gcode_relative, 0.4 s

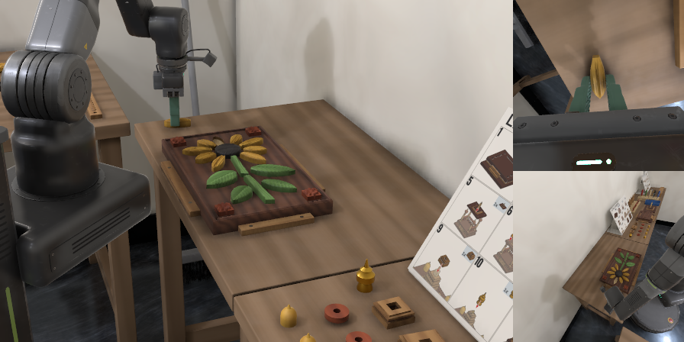R 501 60 20, -1 0 -100, -82 -58 1, 21. Camera -822 -928 679, 78 45 -44, 50 -86 0

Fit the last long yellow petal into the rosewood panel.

G91 G1 X-3.4 Y-7.5 Z47.9 A0.1 B-0.2 C-5.7 S14.8
